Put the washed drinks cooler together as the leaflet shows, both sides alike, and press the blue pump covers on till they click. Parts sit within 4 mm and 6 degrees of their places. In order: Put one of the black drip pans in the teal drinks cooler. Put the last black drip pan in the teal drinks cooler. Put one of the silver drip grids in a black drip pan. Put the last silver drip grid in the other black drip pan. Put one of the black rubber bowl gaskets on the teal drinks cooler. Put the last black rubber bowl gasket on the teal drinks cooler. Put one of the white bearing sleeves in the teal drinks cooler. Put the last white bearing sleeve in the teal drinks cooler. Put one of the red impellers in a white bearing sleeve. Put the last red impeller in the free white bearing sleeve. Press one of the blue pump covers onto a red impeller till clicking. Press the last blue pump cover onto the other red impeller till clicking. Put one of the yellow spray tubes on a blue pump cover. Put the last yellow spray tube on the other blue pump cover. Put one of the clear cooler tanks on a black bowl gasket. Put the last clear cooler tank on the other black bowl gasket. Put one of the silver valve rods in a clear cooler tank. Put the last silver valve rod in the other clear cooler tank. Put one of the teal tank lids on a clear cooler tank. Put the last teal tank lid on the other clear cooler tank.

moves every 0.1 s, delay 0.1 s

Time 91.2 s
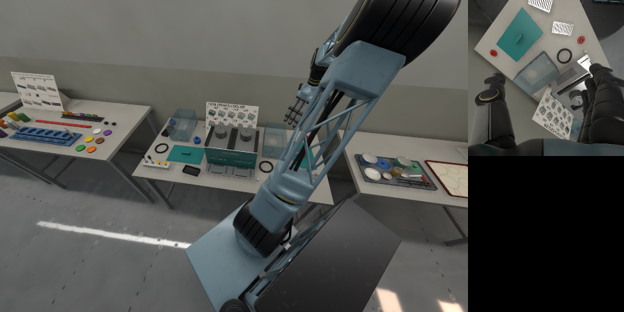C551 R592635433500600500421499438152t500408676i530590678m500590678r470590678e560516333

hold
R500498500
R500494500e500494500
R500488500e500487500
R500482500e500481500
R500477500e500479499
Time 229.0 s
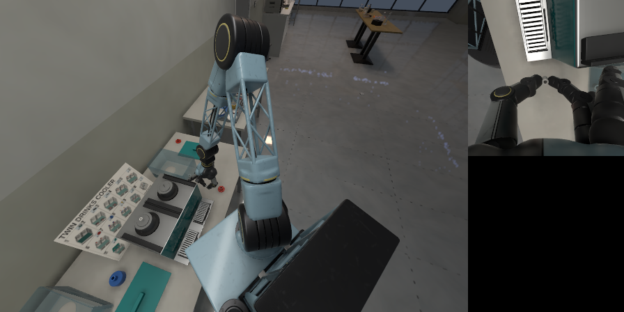C551 R455709367487598484411496546008t500482675i530609670m500513677r470600673e502534371

R468450502t500508497m500488495r500496502
R466452497500500502500t500509497i500503498m500487495
R464455492r500498501
R461458486
R459461481499500501500
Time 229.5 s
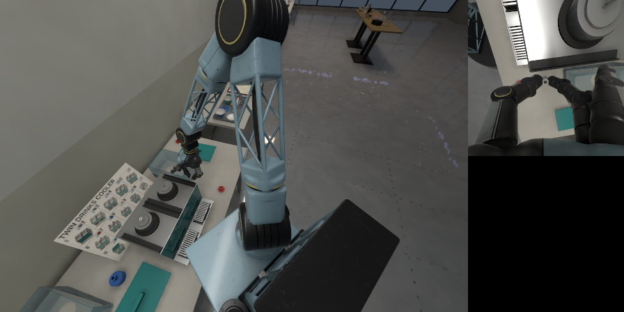C551 R437683365486598485411494546007t500482675i530604673m500513678r470596676e506520353

R458464477
R458467474
R458474472500500502500
R460483473
R473500482
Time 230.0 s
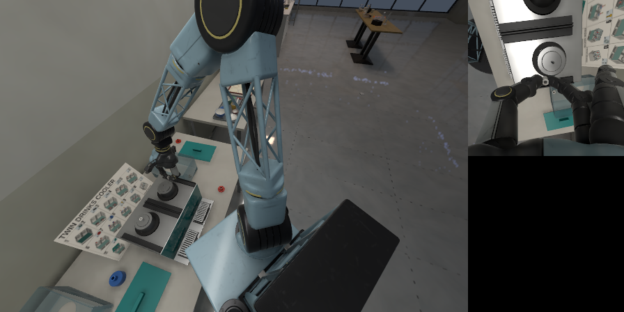C551 R415666352484598485411493546007t500482675i530604673m500513678r470595676e500512339

R486515491t500507498m500489496r500499500
R496514498t500508497m500487495
R499505499t500507497m500489495
Rt500506498m500490496
Rt500503499m500494498r500501499
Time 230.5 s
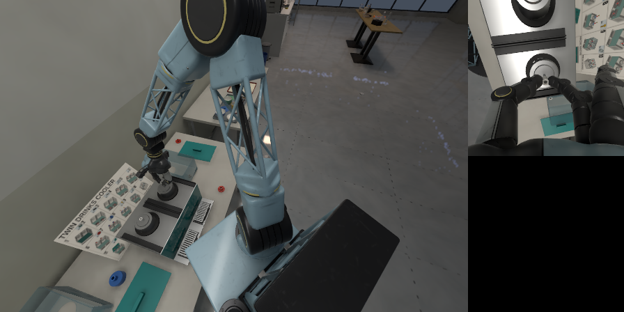C551 R409669348484597484411493546007t500482675i530604673m500513678r470594677e494515340

Ri500505496r500504498
Ri500506496r500506497
Ri500507495m500494498r500506497
hold
hold
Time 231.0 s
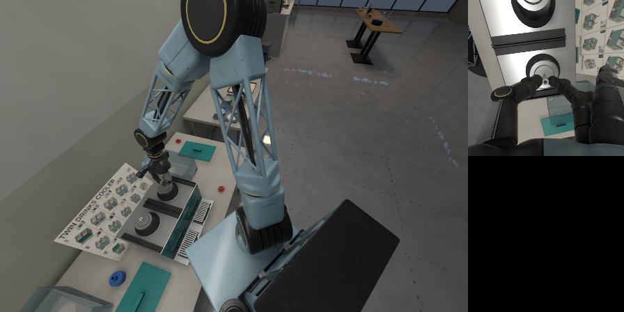C551 R409669348484597484411493546008t500482676i530606671m500513678r470599674e494515340

Rr500502499
hold
R500502501
R500505501
R499509501
R499511500
R500512500
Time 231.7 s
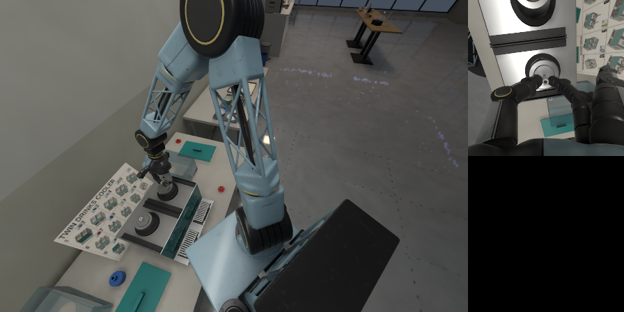C551 R409672349484597484411493546008t500482676i530607671m500513678r470601673e492516342

R501512500
R500510500
R500505500500500500500
hold
R500501500m500493497
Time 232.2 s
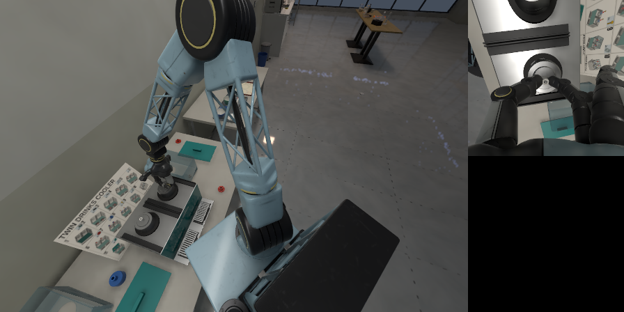C551 R409677349484597484411493546008t500482675i530607671m500513678r470601673e490518345

Rt500505498i500504497m500491496r500498501
Rt500503499i500502498m500495498r500499501
Rt500501500i500501500m500499500r500501500
Rt500499500m500501500r500501499
Rm500501500
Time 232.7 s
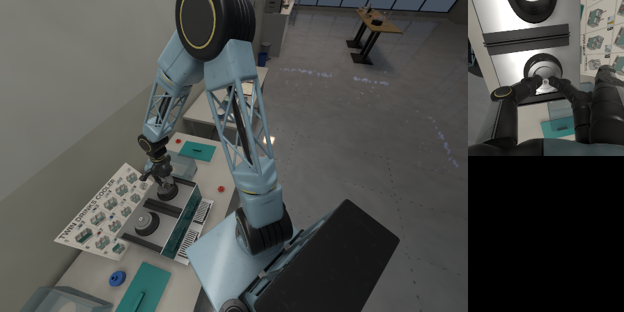C551 R409677349484597484411493546008t500482675i530605673m500514678r470601673e490518345

Rt500498500m500501500
Rt500498500m500501500
Rt500494500m500505500
Rt500489501i500509494m500509500r500510495
Rt500483501i500513491m500512500r500513493
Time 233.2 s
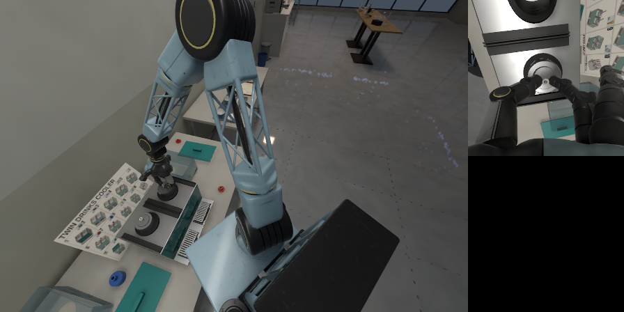C551 R409677349484597484411493546012t500481675i530607671m500516678r470601672e490518345

Rt500483501r500517489
Ri500508494r500513490
Rt500499500i500507494r500510492
R500493500t500505500r500506495
R501479500t500507500
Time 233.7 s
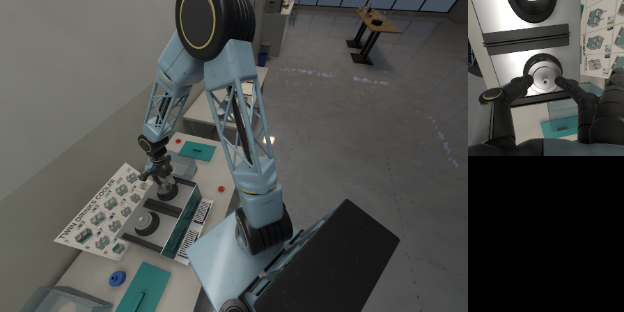C551 R409677349484597484411493546041t500463676i530621660m500528678r470621660e490518345

R511474504501500499500i500502498
R531485512502501498500r500501499
R546502518502502498500
R551517521503502498500i500502498e519497501
R551526520504502498500i500503497
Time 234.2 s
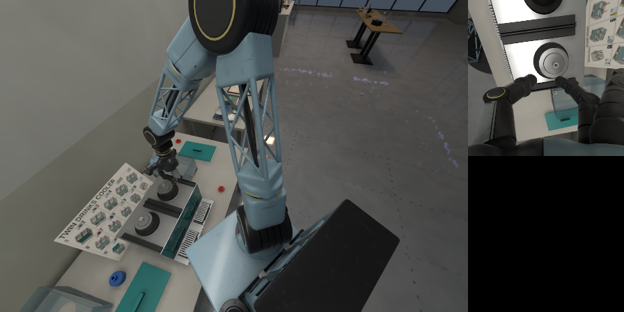C551 R420670353486598487412493547035t500470676i530622659m500528679r470624657e499512337

R550530520504501497500
R549532520504501497500
R547535519504502497500
R545537519504502497500
R543539518504502497500
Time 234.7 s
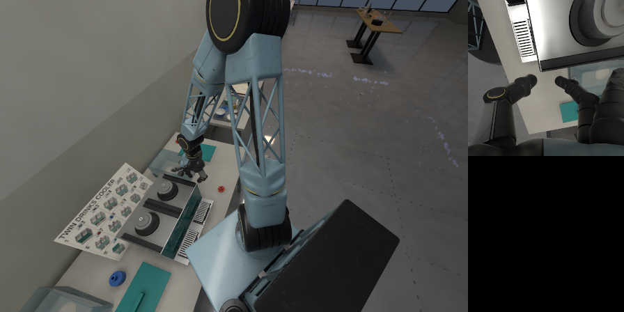C551 R447687364489599494413493549035t500470676i530622659m500528678r470625657e503515345

R541541519504502497500
R540543518504501496500
R537545517504501497500
R533547515504502497500
R526545512504501497500
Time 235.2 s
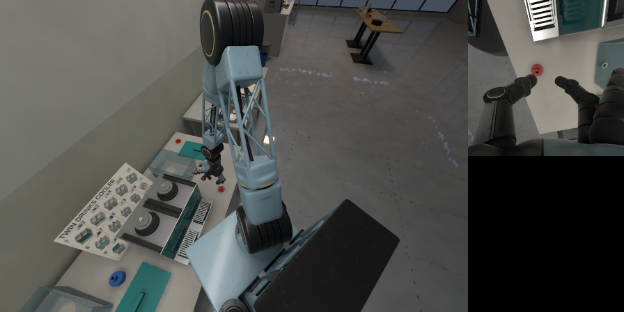C551 R470709374493600499414494551035t500470676i530622659m500528678r470625657e495527360

R515537508
R507526504
R502512501
hold
hold
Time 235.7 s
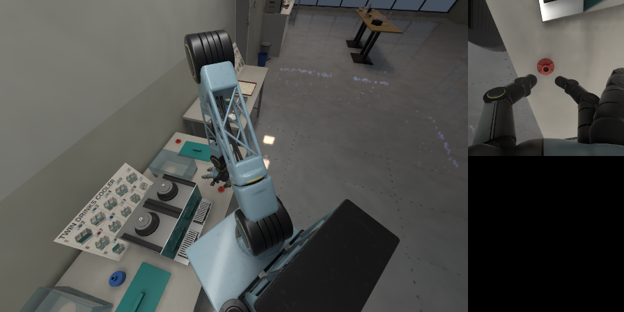C551 R477726377495600502415495552034t500470676i530622659m500528678r470625657e480541371

hold
hold
R500500500
hold
R499500500
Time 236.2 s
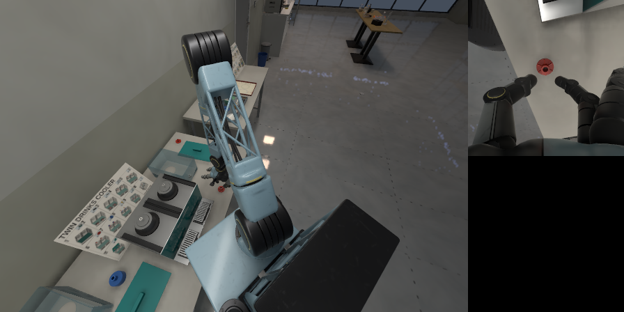C551 R477726377495600503415495552034t500470676i530622659m500528678r470625657e479541370

R499500500
hold
hold
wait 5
R500510500500496500500
R499519499500493500500
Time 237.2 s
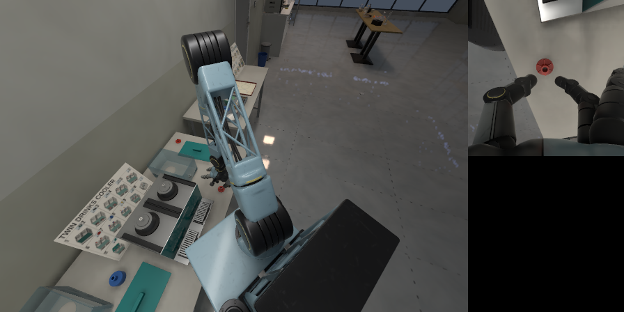C551 R477726377495600503415495552034t500470676i530622659m500528678r470625657e479541370

R499525499500492500500
R499524499501493500500
R500520499501496500500
R500515500
R500508500
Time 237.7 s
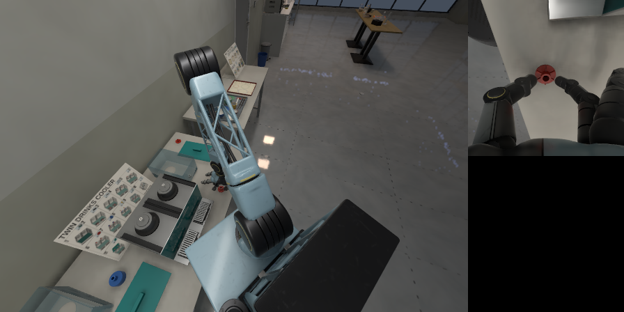C551 R477738377495600502409495541034t500470676i530622659m500528678r470625657e470553376

R500502500500500500500
R500500500
hold
Rt500501500i500503497m500497499
Rt500505500m500494499
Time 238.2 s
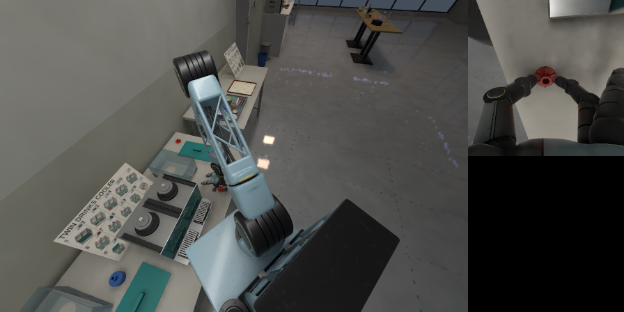C551 R477740377495600502409495541034t500470676i530622659m500528678r470625657e468555377

Rt500508500m500491500
Rt500511500i500503497m500489500
Rt500501500m500498500
Rt500504498i500501499m500494497r500497503
Rt500507497i500497502m500488495r500493506
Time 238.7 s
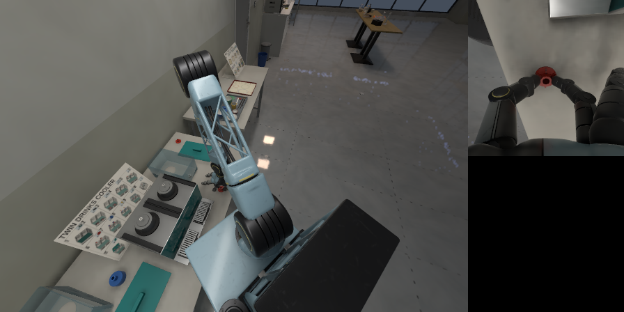C551 R477740377495600502409495541020t500477676i530621660m500520678r470625657e468555377

Rt500509497i500494505m500486495r500493506
Rt500509497i500493505r500492506
Ri500495504r500492506
Ri500495503r500492506
R500499500i500494504r500492505
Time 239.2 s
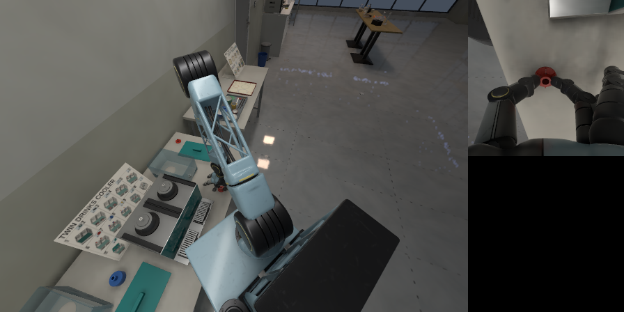C551 R477740377495600502409495541018t500477675i530612668m500518677r470614666e468555377

R500497500r500492505
R500491499i500495503r500492505
R500485499m500488496r500492505
R500483500r500492504
R500486501i500497502
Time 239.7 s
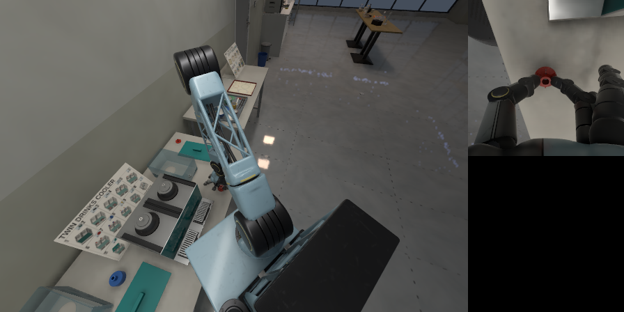C551 R477735377495600503409494541018t500477675i530604672m500518677r470602673e470552375

R500492500
Rt500510497r500496501
Ri500500499r500497501
hold
R499497500i500500499
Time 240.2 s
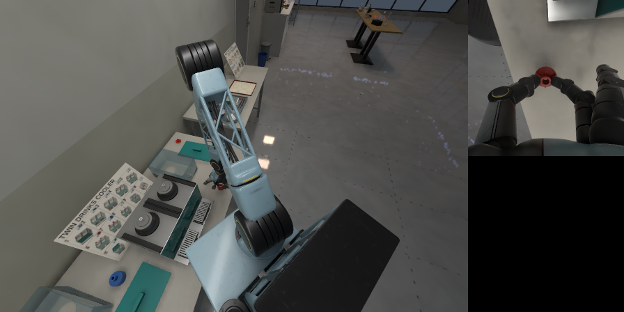C551 R477733377495600502409495541017t500478675i530601674m500518677r470595676e473548373

R491486499i500496502
R482472499i500494503
R474459498499501499500
R468451497
R465448497i500497501
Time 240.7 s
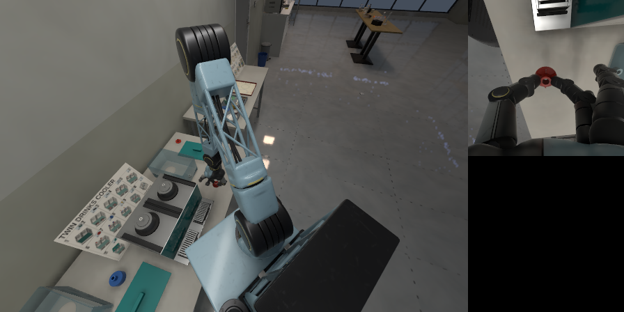C551 R468719376496600502409495542017t500478676i530597676m500518677r470594676e478537365

R464447496500501499500
R464448496
R463449493
R461451490498501500500
R459453485
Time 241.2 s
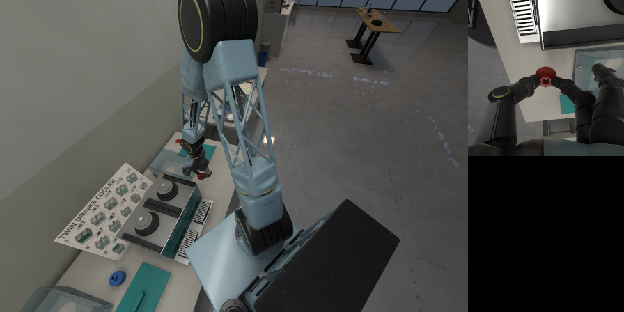C551 R448690373497600503410496543017t500478676i530594676m500518677r470594676e490518344

R457457480499501499500
R456462475
R454466471
R454471468499501500500
R454477465e489498488
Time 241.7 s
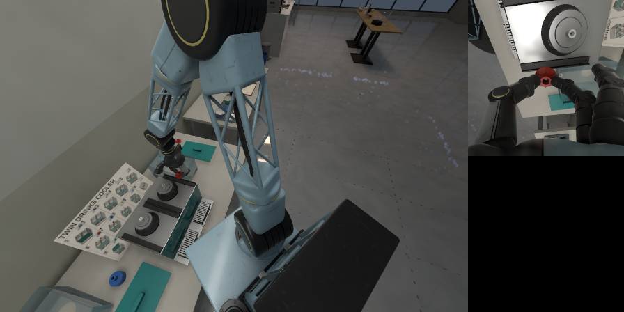C551 R425669360498600502411498545017t500478676i530594676m500518677r470594676e491510327

R456486467499501499500e486502495
R469503478e482507503
R484517488e482509509
R495515496499500501500e489505508
hold
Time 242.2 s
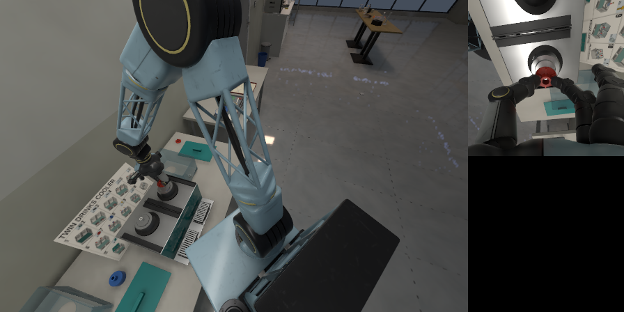C551 R409668348500600501411499546017t500478676i530594676m500518677r470594676e483511325

hold
hold
hold
R500500500
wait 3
R500504500
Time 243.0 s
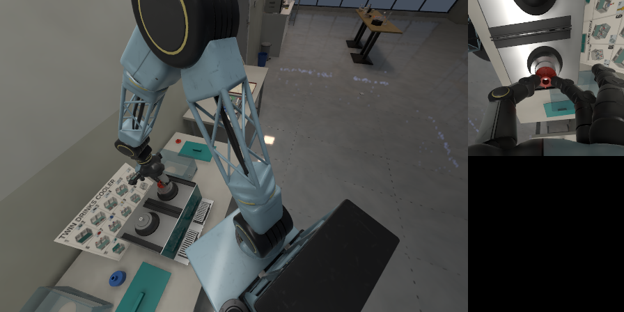C551 R409669348499600501411499546017t500478676i530594676m500518677r470594676e482512326

R501507500
R501508500
R500506500
R500503499
R500501500
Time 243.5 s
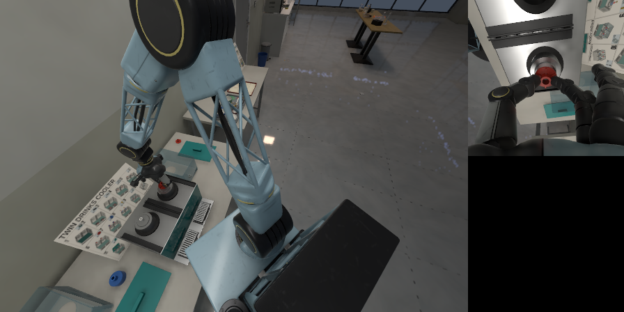C551 R409672348499600501411499546017t500478676i530594676m500518677r470594676e480513327

hold
hold
R500504500
R500509499m500489496
R500511500
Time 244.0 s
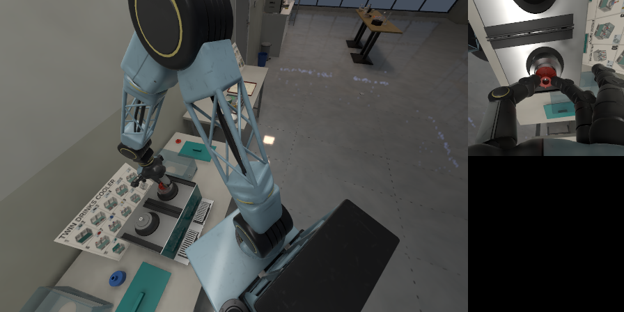C551 R409674348499600501411499546017t500478676i530594676m500518677r470594676e479513328

R500509501
R501505500
hold
hold
hold
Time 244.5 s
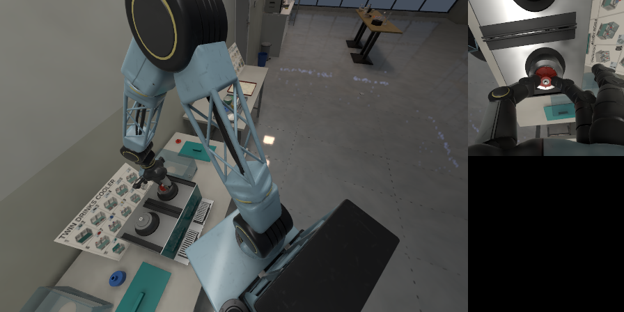C551 R409677348499600501411499546019t500478675i530594676m500520677r470594676e477515329

Rt500507497m500491497
Rt500502499m500497499
Rt500499500m500501500
hold
Rt500499500m500501500
Rt500499500m500501500
Rt500496500m500503500
Rt500493500i500510495m500507500r500510495
Ri500519489m500508500r500517491
Rt500496500i500520489m500508501r500517491
R500497501i500519487m500506501r500516489
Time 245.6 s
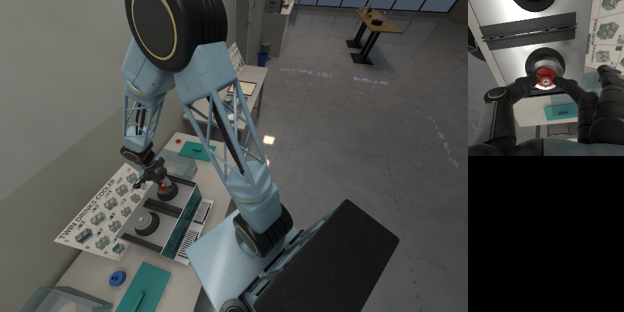C551 R409677348499600501411499546032t500471676i530606670m500527677r470606670e477515329

R499484502i500512491m500501501r500514490
R498472507499502500500i500509493m500499500r500511491
R496477527498508501500m500498500r500507494
R492491549496513502500i500503498m500498500
R488507560495516503500r500505496
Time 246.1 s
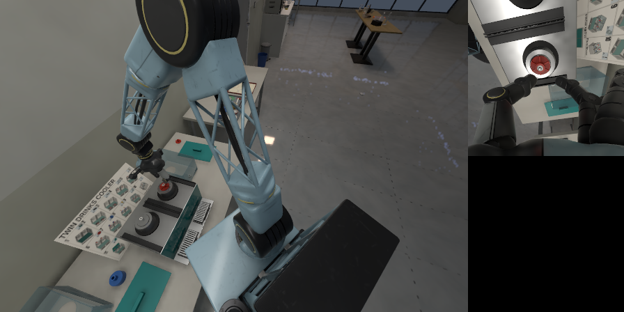C551 R407668356498600499415498553035t500470676i530624657m500529678r470620661e482513329

R488517561496516504500r500505496
R489521560497516504500
R489522560497517504500
R489522561498517505500e496528541
R489522560498516505500
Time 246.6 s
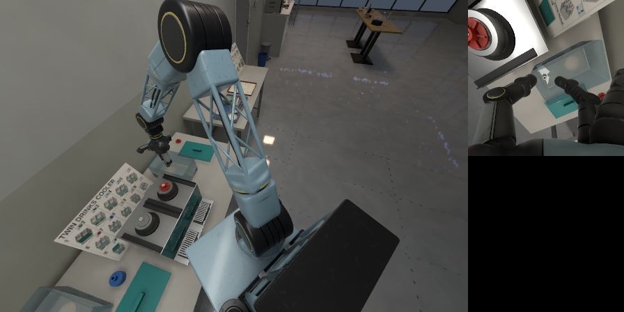C551 R401677388491599493435499576034t500470676i530624657m500528678r470624657e478525349

R489522559498516505500
R489523559499517505500
R489522559500517506500
R489522559500517506500
R489523559500516506500
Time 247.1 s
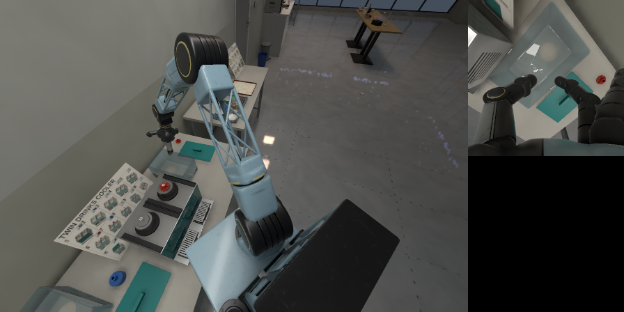C551 R394689421480598494462498592034t500470676i530624657m500527678r470625657e476542369

R488524559500516506500
R488523559500517506500
R489523559501517506500
R489523558502517506500
R488523558502517506500
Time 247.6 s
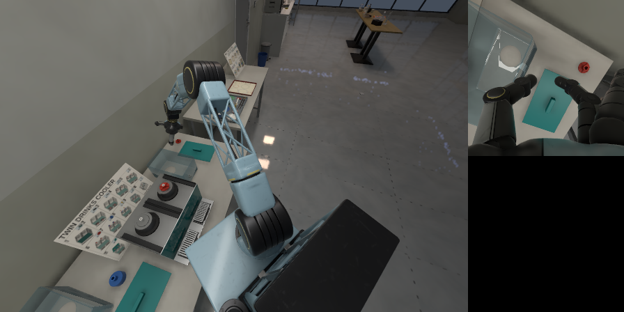C551 R388702453470595500491498600034t500470676i530624657m500527678r470625657e472563384

R487524558502516506500
R487526557502516506500
R489531553503515505500
R490535546503514505500
R493535531503510504500
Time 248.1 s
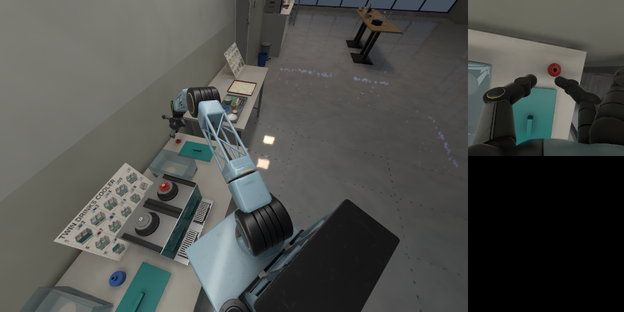C551 R382716483464593511520497598034t500470676i530624657m500527678r470625657e467590394

R496530517503506502500
R497516507
R498505501
hold
R500500499
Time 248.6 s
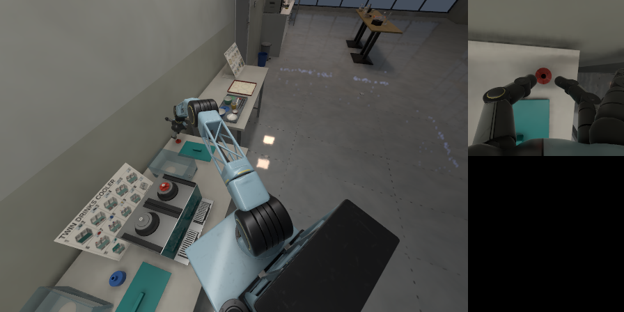C551 R381726490462591516528495596034t500470676i530624657m500527678r470625657e464605396

hold
hold
hold
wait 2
R498510500
R496520500499500500500
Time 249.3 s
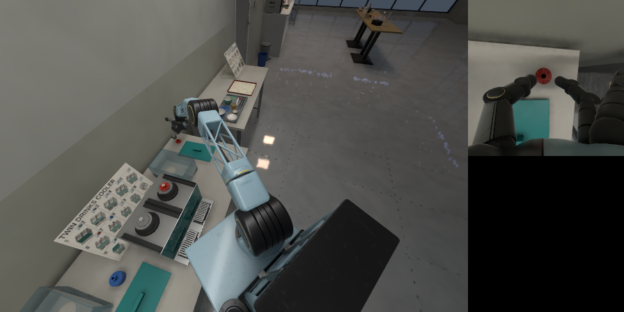C551 R381727490462591516528495596034t500470676i530624657m500527678r470625657e464605396

R496527500
R497525500
R499521500
R500516500
R500508500
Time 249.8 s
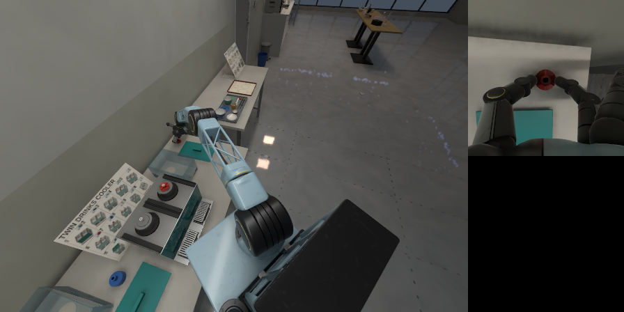C551 R379740490462591515528496596034t500470676i530624657m500527678r470625657e462617397

hold
R500500500
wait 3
Rt500503500m500496500
Rt500506500m500493500
Rt500510500m500490500
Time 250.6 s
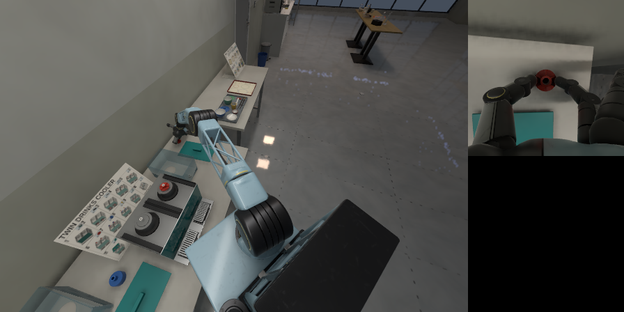C551 R379741490462591515528496596033t500470676i530624657m500527678r470625657e462619397

Rt500511500m500494500
Rt500501499i500499500m500496498r500499501
Rt500503498i500496503m500490496r500496503
Rt500505497i500493506m500485494r500492506
Ri500492506r500493506
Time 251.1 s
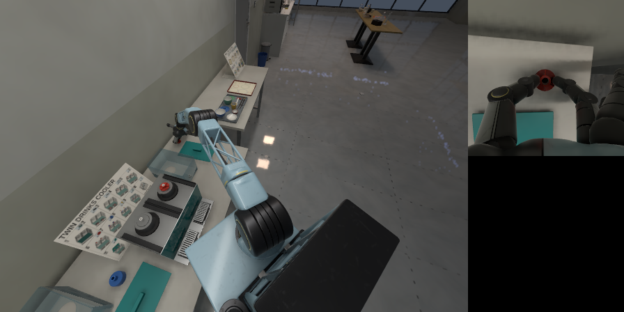C551 R379741490462591515528496596024t500476676i530622659m500523679r470622659e462619397

Ri500492506r500492506
Ri500492506r500492506
R500499500i500492505r500492506
R500498500t500507497i500492505m500486494r500492505
R500494500i500492505r500492505
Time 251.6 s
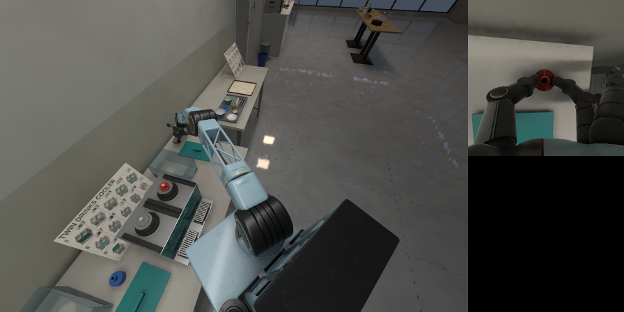C551 R379741490462591515528496596024t500476675i530611667m500522678r470611667e462619397

R500487500i500492505r500493504
R500483500i500492505m500486495r500493504
R501484500i500492504
R501489500
R500495500r500497501
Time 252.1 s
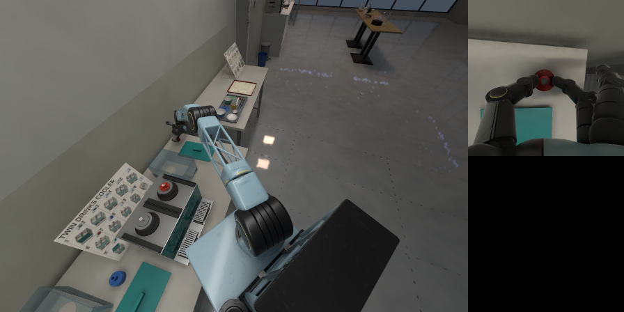C551 R379735490462591515528495596024t500475675i530599675m500522678r470601674e462613397

Ri500498501
hold
Rr500497501
R501494493500499500500
R503485481500497500500e511469501
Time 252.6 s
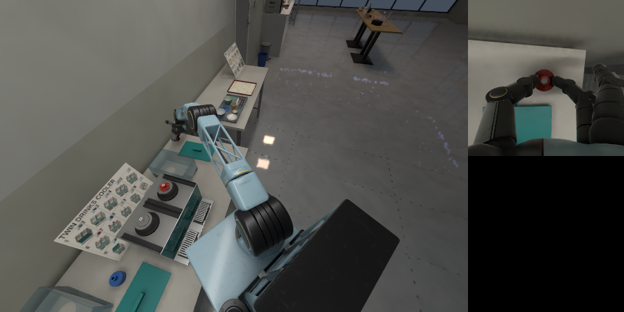C551 R379733490462591515528496596024t500475675i530595676m500522678r470597675e462612397

R506474470500495500500e518453500
R508467461500493500500
R508463455499493500500
R507461452499493500500
R508462451499492500500
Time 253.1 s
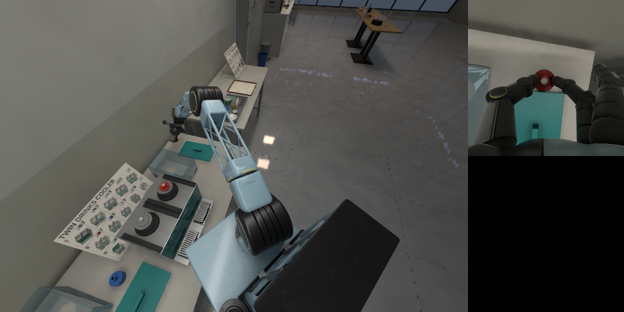C551 R382720473461591512519495598024t500475675i530595676m500522678r470595676e470587394

R508465449499492499500
R507467447499492499500
R506469446498492499500
R507472445498492500500
R506475443498492500500
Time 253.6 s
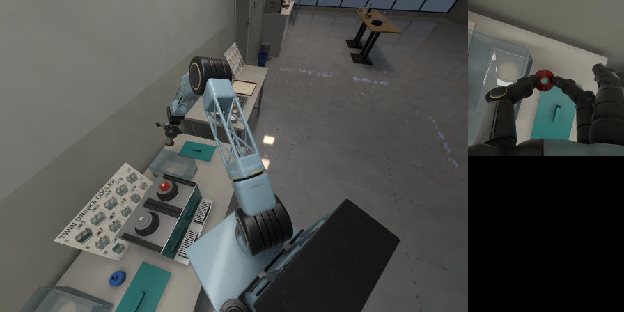C551 R386701445459591507505494600024t500475675i530595676m500522678r470595676e478559384

R505477442499492500500
R504479441499492499500
R504481441499492499500
R505483441499492499500
R504483440499492500500
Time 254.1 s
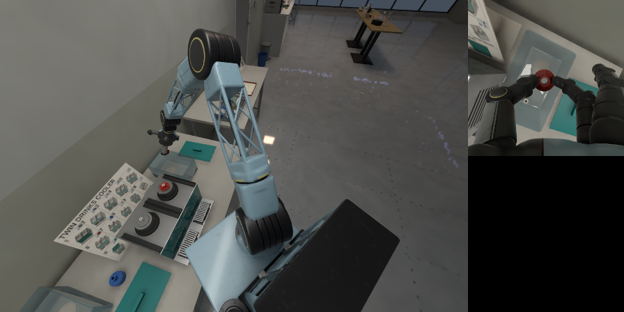C551 R389688414459591502491494599024t500475675i530595676m500522678r470595676e484540371

R504484440498492500500
R504484440498492500500
R504485440499492499500
R504485439499492499500
R503484439499493500500
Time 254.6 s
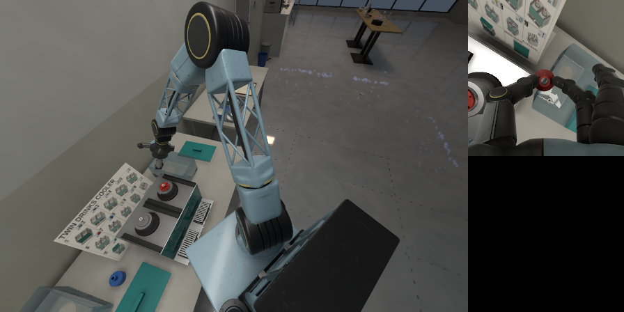C551 R391680381459591495477495597024t500475675i530595676m500522678r470595676e488527357

R504484440499493500500e508482476
R504483440499492500500
R504483441499492500500
R504483441499492500500
R504483441499492499500
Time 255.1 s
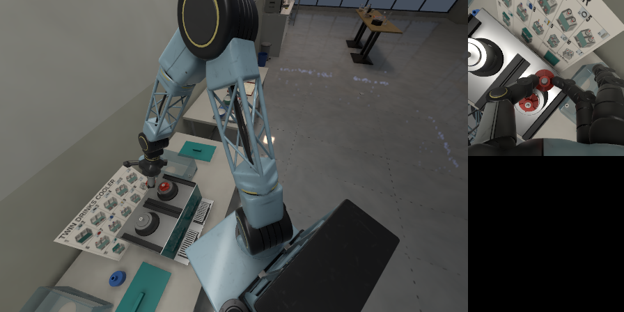C551 R393671348460591490464495593024t500475675i530595676m500522678r470595676e491516342

R503483440499492499500
R503487440499492500500
R504495442499493500500
R503506451499494500500
R502516467499495500500
